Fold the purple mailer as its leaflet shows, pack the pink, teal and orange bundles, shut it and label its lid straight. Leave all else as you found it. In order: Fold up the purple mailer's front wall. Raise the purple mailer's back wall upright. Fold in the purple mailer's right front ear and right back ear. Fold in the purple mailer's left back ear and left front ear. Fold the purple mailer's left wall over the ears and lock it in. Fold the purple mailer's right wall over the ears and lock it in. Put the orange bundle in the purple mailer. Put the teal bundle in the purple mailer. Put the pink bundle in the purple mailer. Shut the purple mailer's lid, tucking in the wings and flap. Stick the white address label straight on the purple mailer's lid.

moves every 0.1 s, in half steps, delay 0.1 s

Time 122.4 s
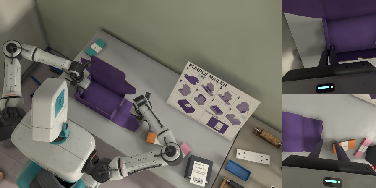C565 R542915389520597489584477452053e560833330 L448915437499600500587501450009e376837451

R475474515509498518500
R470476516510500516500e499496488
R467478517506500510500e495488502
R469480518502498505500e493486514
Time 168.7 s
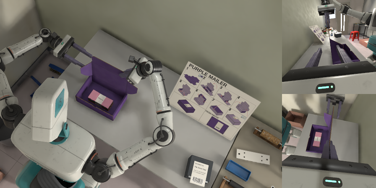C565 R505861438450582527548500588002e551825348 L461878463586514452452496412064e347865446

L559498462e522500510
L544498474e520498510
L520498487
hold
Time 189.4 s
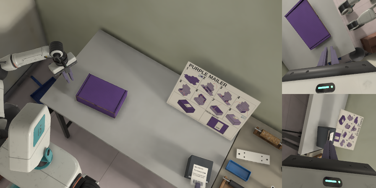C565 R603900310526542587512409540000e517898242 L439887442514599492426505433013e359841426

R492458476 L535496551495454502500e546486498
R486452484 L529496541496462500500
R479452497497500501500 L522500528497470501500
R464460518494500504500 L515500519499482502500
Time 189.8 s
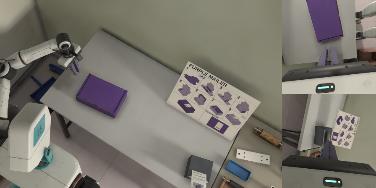C565 R601890306526543587512410541000e517895240 L447886452515598492452500412013e370838426

R446470547489502504500e493498492 L508498511500490500500
R432478567487502505500e493500492 L502500505
R425482577486502506500e498488490
R423486580485502508500e506480492
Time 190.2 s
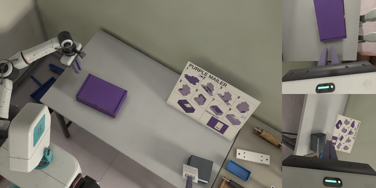C565 R588884317526551582516414549000e515894237 L448886454515599493459500409013e373838426

R422488582486502506500e518474500
R421488584486502506500e530466506
R420486581485502508500e543454512
R420486581487500509500e552444521
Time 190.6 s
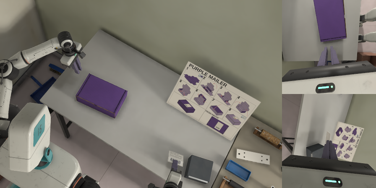C565 R571881336525562574521421558000e519888237 L448886454516599493458500409013e373838426

R422488582488500507500e557438530
R423490580488502505500e558430537
R423492580491502505500e557424548
R423494580494502504500e555424560
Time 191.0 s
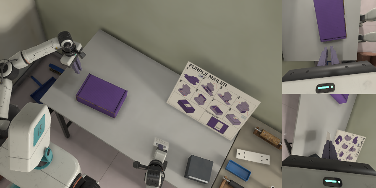C565 R553878354523570567525429566000e532873244 L448886454516599493458500409013e373838426

R424496579494502504500
R425496577497502501500
R426500575502502501500
R428502576504502500500
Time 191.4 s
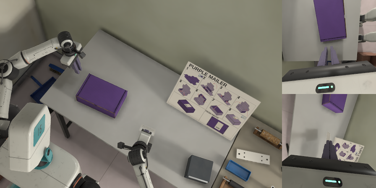C565 R536877371524573564527432568000e543855259 L448886454516599493458500409013e373838426

R428504576504502500500
R428506576505502498500
R428506574508502497500e498434606
R429506572509502495500e487438609
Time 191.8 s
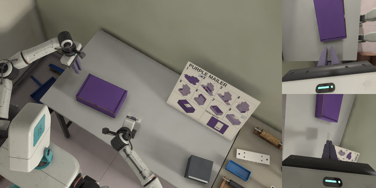C565 R520879388526570566527429565000e547839281 L448886454516599493458500409013e373838426

R429506572509502495500e479450617
R428508574509502495500e471460619
R430508575511502496500e461468617
R430508575510502498500e452478612
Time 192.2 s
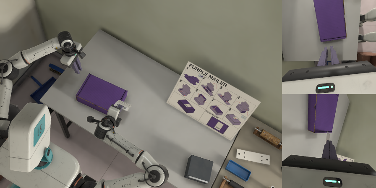C565 R504880405530565570526424559000e542827307 L448886454516599493458500409013e373838426

R428508574508502497500e445486609 L500500500
R428508574509500495500e438492601
R428508574509500495500
R444506555506502496500
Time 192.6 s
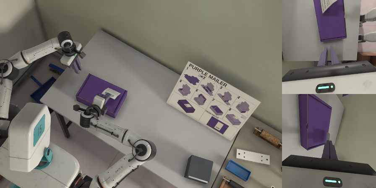C565 R488882421533559573524419554000e529823332 L448886454516599493458500409013e373838426

R474502525
hold
hold
hold
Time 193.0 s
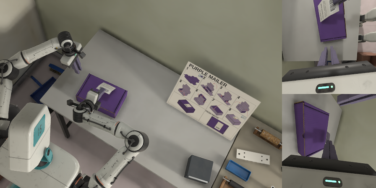C565 R482883427535557574524418552000e522823341 L448886454516599493458500409013e373838426

hold
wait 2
R502500501
hold
hold
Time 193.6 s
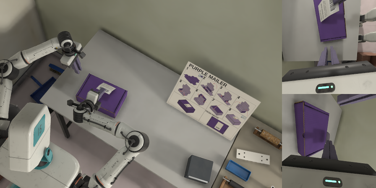C565 R482883427534557574524418552000e522823341 L448886454516599493458500409013e373838426

hold
R500510500
R501522498 L503500499
R500526496 L514502494501500503500
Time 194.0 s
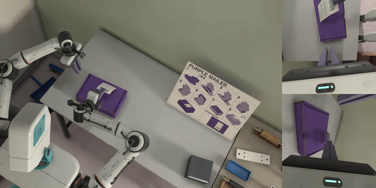C565 R483884427534558574524418552000e522824341 L448886454516599493458500409013e373838426

R499524493 L529502485
R496526489 L548504474502500505500
R495526488 L562506468503500508500
R495526488 L571508463505500509500
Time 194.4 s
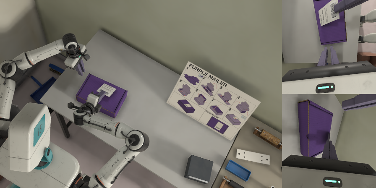C565 R482889425534557574524418552000e522827343 L454886451513599493458500409013e379838425

R495526487 L572508462505500507500
R495526488e497506507 L571506463505500507500
R495526491 L573506464505500509500
R495526491 L570510465505500509500
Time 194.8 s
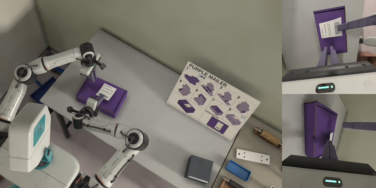C565 R481895423535557574524418552000e522829344 L470888443506600497458500409013e397836419

R497526492 L562516468504500506500
R497518496 L547524476503500504500
R498510499 L532532484503500504500
L518540491
